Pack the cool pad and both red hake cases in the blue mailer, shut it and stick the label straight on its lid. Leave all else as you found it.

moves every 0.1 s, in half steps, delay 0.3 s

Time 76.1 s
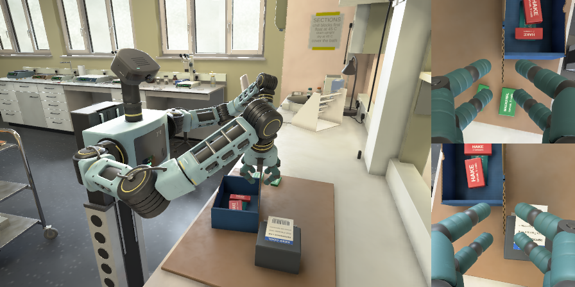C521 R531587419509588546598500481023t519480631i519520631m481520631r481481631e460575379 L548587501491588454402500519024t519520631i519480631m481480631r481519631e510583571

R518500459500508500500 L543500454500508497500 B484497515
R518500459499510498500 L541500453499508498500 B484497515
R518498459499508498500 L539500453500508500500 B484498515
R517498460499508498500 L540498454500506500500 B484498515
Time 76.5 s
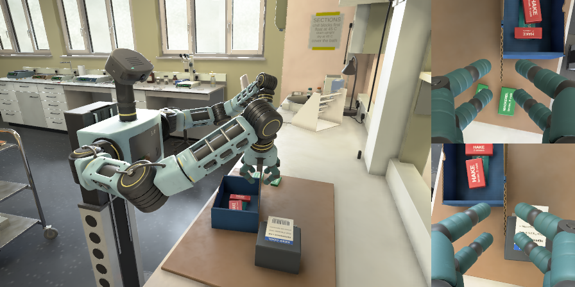C521 R531587419508588547598501482023t519480631i519520631m481520631r481481631e458573384 L547587501491588454402500519024t519520631i519480631m481480631r481519631e503581567

R518500462500508500500 L540500457502506499500 B485498514
R515500464500508500500 L538500461500506497500 B487497513
R513500466500508500500 L533500462500506497500 B488498512
R511500470 L529500466 B489498510
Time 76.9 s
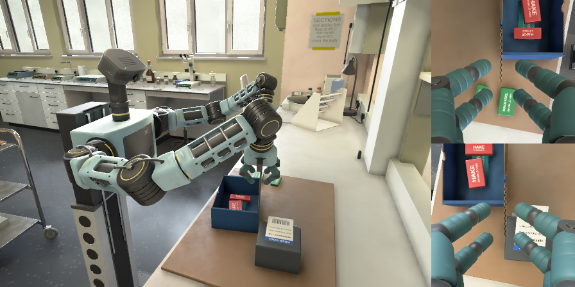C521 R531587419508588546598500482023t519480631i519520631m481520631r481481631e457572388 L547587501490588454402499519024t519520631i519480631m481480631r481519631e498579563

R511500475499504498500 L524498472499504498500 B491499508
R506498482499504498500 L517498480499504498500 B493499507
R506500485 L513500484 B495499505
L510500490 B497499503
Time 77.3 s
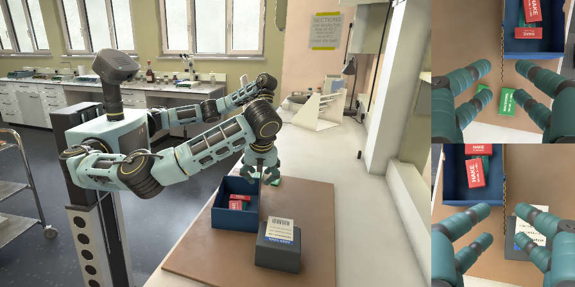C521 R531587418508588547598501481023t519480631i519520631m481520631r481481631e456570392 L547587501491588454402500519024t519520631i519480631m481480631r481519631e492575558

hold
hold
hold
hold
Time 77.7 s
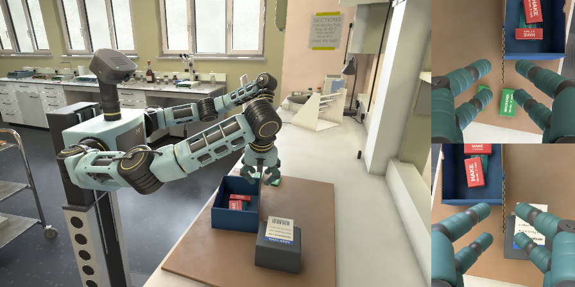C521 R531587418509588546598500481023t519480631i519520631m481520631r481481631e456569394 L548587500491588454402500519024t519520631i519480631m481480631r481519631e490573554

hold
hold
hold
R497512505t500501500i500499500m500499500 L495512494t500499500i500501500m500501500
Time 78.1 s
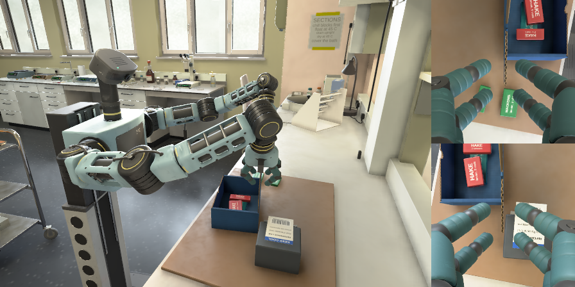C521 R531587418509588546598500481023t519480631i519520631m481520631r481481631e456569394 L548587500491588454402500519024t519520631i519480631m481480631r481519631e490572553

R497526513t500504499i500496499m500495499r500504499 L491526486r500499500
R498546523500502500500t500502500i500498500m500498500r500501500 L488546476t500496498i500507498m500506498r500494498
R500558528t500504499i500496499m500495499r500505499 L487558469500502500500t500499500i500501500m500501500r500500501
R500552526t500500501i500501501m500501501r500500501 L488552473r500500501
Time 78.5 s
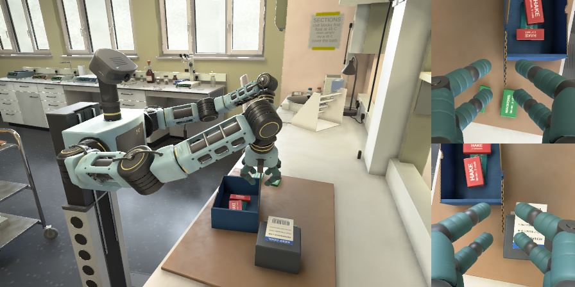C521 R531588418509588546598500481023t519480631i519519631m481520631r481481631e456569394 L548588500491588454402500519023t519519631i519480631m481481631r481519631e490573553

R500538518i500501501 L492538481
R496520511 L494520489500500500500
Rt500499500m500501500
hold
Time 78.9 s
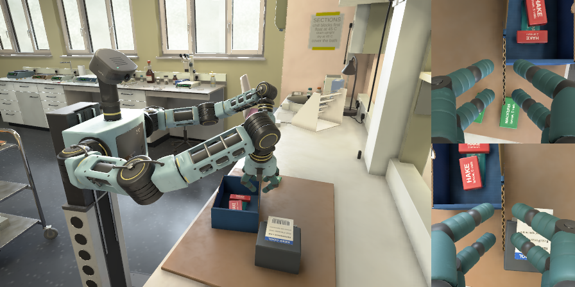C521 R532596422509588546598500480018t519483631i519517630m481517631r481483631e455575392 L547596495491588454402500520019t519518631i519483631m481483631r481518631e490578555

Rt500506500i500495500m500494500r500506500 Lt500495500i500505500m500505500r500494499
Rt500506500m500495500
Rt500506500i500495500m500495500 Lt500495500i500505500r500494500
Rt500506500i500495500m500495500r500506500 Lt500495500i500505500m500505500r500495500
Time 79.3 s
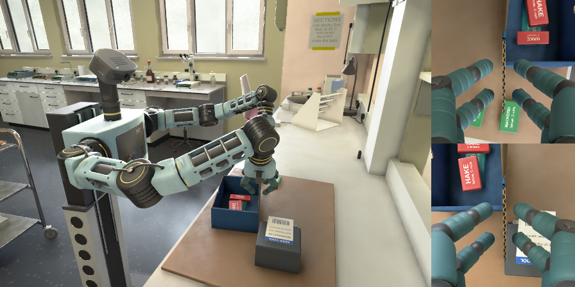C521 R532598423509588546598500480018t519483632i519518631m481517631r481483631e455576391 L546598494491588454402500520019t519517631i519482631m481483631r481518632e490580555

Rt500506500i500495500m500495500r500506500 Lt500495500i500505500m500505500r500495500
Rt500506500i500495500m500495500r500506500 Lt500495500i500505500r500495500
Rt500505500i500495500m500495500r500506500 Lt500495500i500505500m500505500r500495500
Rt500502499i500499499m500499499r500502499 Lt500495500i500505500m500505500r500495500
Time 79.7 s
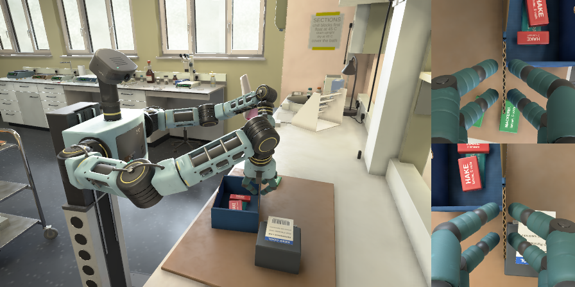C521 R532598423509588546598500480006t519490632i519512631m481512631r481489631e455576391 L546598494491588454402500520008t519512631i519488631m481488631r481512631e490580555

Rt500509495i500487494m500487494r500512494 Lt500499500i500501500m500502500r500499500
Rt500516490i500476486m500476486r500522486 Lt500492496i500512494m500511495r500488494
Rt500520487i500469480m500469480r500529480 Lt500485491i500523486m500522487r500477486
R497498500r500528481 Lt500479487i500531479m500530480r500470479
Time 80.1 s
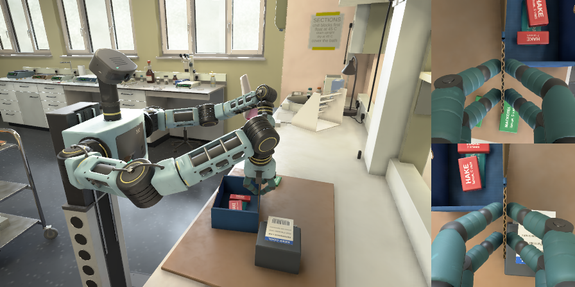C521 R532598423509588546598500480000t519494632i519510632m481510632r481493632e455576391 L546598494491588454402500520000t519508632i519491632m481491632r481508632e490580555

Rt500519489 Lr500471481
R496498501500506500500 L494498502500494500500t500481489m500528481
R491498502500512500500 L491498502500488500500
R487498503500524500500 L487498503500476500500
R484498506500534500500 L483498501500466500500
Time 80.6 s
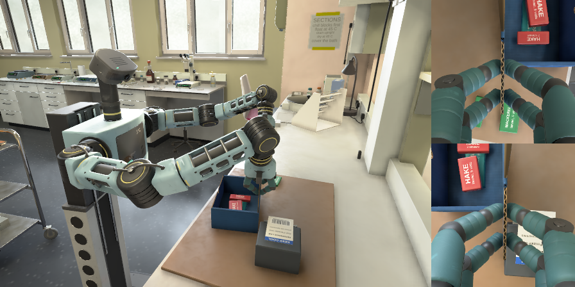C521 R532598423509588546598500480000t519495630i519508631m481508631r481495630e455576391 L546598494491588454402500520000t519506630i519493631m481493631r481506630e490580555

R481498505502542499500 L480498501500458500500
R479498507502548499500 L477498501499452498500
R478498508500550497500 L476498499499450498500
R478498511500550497500 L476498499499450498500
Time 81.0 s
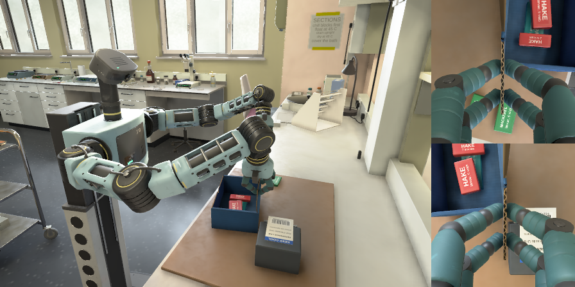C521 R531598423514588544595500470000t519495630i519508630m481508631r481495630e453578388 L545598494496588454400500509000t519506630i519493631m481493630r481506630e489581559

R477500513500550497500 L475500498497450497500
R477500513502550496500 L475500498497450497500
R477500513501552494500 L473500496496450495500
R477500516502552493500 L473500496496448495500
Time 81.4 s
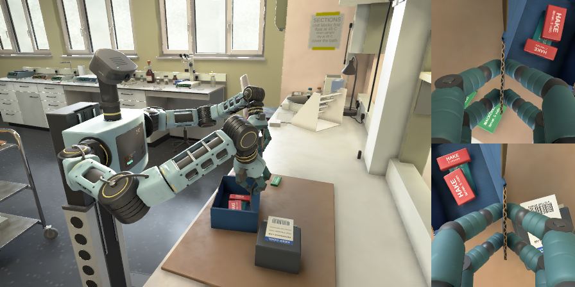C521 R528598424526588539584499446000t519495630i519508630m481508631r481495630e447580381 L543598494509588454402501483000t519506630i519493631m481493631r481506630e487584566

R477502516502552493500 L474502493495448494500
R478502518504550492500 L472502492494450492500
R478502518502550490500 L472502492494450492500
R477502519504550489500 L472502492492450491500
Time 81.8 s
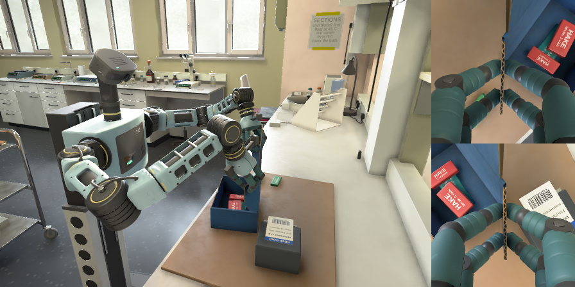C521 R526598426539587530566497425000t519495630i519508630m481508631r481495630e443581377 L539598494524587458410503456000t519506630i519493631m481493631r481505630e485586571

R478504521504550486500 L471504490492450491500
R478506521504548486500 L473506489491450489500
R478506521506548485500 L473506489490452488500i500528481r500473482
R478508521504548483500 L473506489489452486500
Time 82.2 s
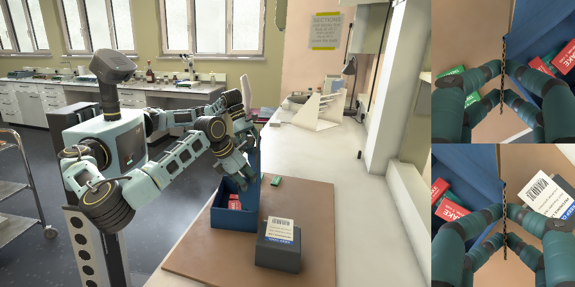C521 R523599429550585518542495409000t519495630i519508630m481508631r481495630e440581375 L536599492538585464426505433000t519506630i519494631m481493631r481505630e484586574

R479508522506548482500 L473508489487452485500
R478510523506546479500 L473510489486452483500
R478512523508546478500 L473512489483454483500
R477514522508544475500 L471514490483456480500
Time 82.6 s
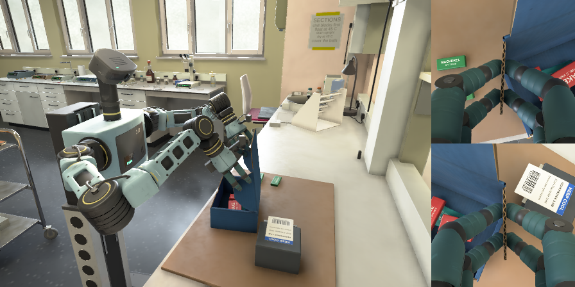C521 R519600432560580503513494401000t519495630i519508630m481508631r481495630e440581375 L531600491554580474450506414000t519506630i519494631m481493631r481505630e485587573

R475518520507540471500 L470518491482460476500
R473524520506534466500 L466522494481466471500
R467530517504526461500t500519489r500526482 L465528498482476466500
R465536514500516456500 L462534501484484459500e495514512
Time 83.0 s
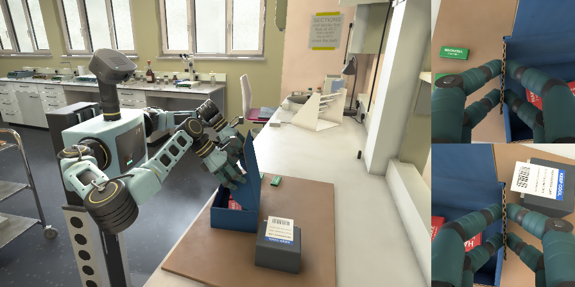C521 R516602435569572489487498401000t519495630i519508630m481508631r481495630e443583377 L527602489567572483473502404000t519507631i519494630m481493631r481505630e486589570

R463540512496510454500 L461538503486490455500e494500518
R465542511494504455500e491524495 L464540504487496456500e495488512
R471534511495500463500e499482498 L470532501489500465500t500481489m500529480e501456507
R479526507496500473500t500514493i500477487m500477486r500521488e507442502 L478524502492500475500e506434495
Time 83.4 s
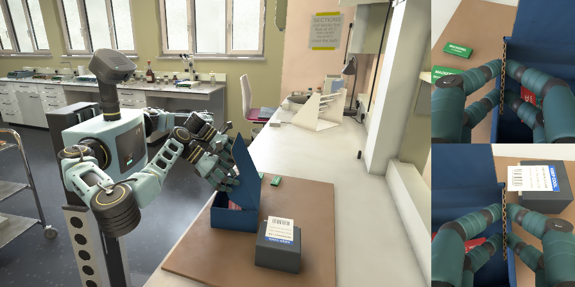C521 R512605437579558481474503403000t519495630i519508630m481508631r481495630e443586377 L523605489580558487486498401000t519506631i519494630m481493631r481505630e485592569

R487516503t500505498i500492497m500492497r500507497e507438502 L487512503496500485500e506436495
Rt500499500i500501500m500501500r500499500
R496504498t500497500i500503500m500503500r500497500
Rt500495500i500505500m500505500r500495500
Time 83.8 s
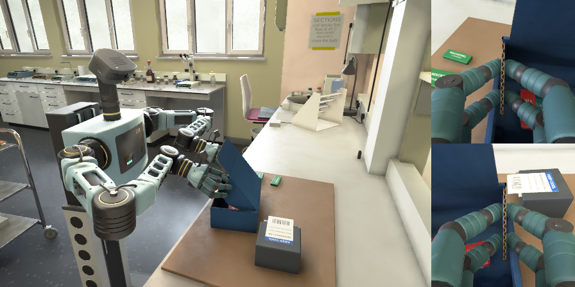C521 R508610439589538477473506404000t519495630i519508631m481508631r481495630e443586377 L518611489591539486487494401000t519506630i519493631m481493630r481506630e485586571

Rt500491500i500507499m500507499r500491500
Ri500506500m500506499
Rt500495500i500502500m500504499
Rm500501500
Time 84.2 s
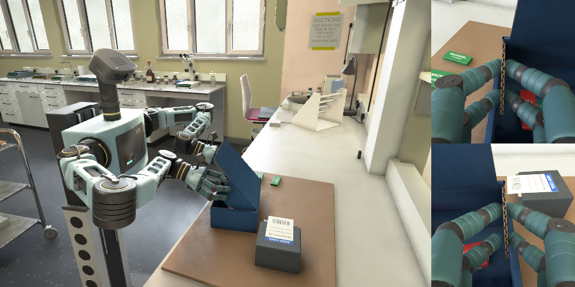C521 R507611439590536477474506404005t519491631i519512631m481514632r481491630e443580377 L518611489592536485487494401000t519506630i519493631m481493630r481506630e486581571

Rm500498500
hold
hold
R494494502501500504500t500501500i500498500r500501500
R490488503502498509500t500504499i500493498m500494498r500507498
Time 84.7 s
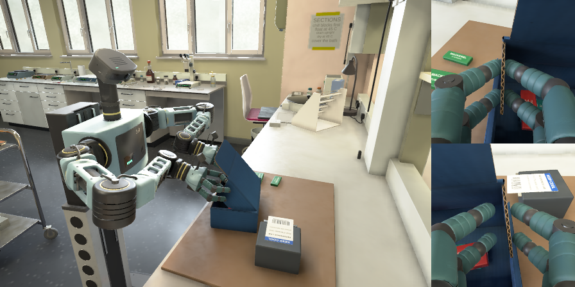C521 R508612439590536477474505404015t519484631i519515631m481517631r481485631e443580377 L518611489592537485487494401000t519506630i519493631m481493630r481506630e486581571

R480476504505498519500t500501500i500498500m500498500r500502500
R471466506507496531500t500504499i500494498m500493498r500506498
R464456507509496539500t500499501i500503501m500499501r500497501 L498500501
R458452509510494544500t500499500i500501500r500499501 L498500501
